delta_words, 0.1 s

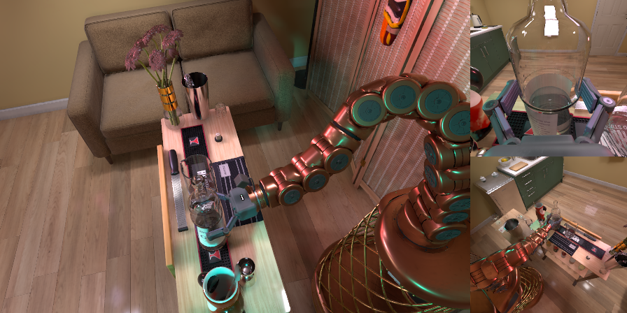R -120 685 363, -94 10 -32, -33 -1 94, 92. Camera 1780, -4 78 63, 100 6 0

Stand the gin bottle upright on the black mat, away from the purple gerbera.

R down 1 tipaway 0 open 4
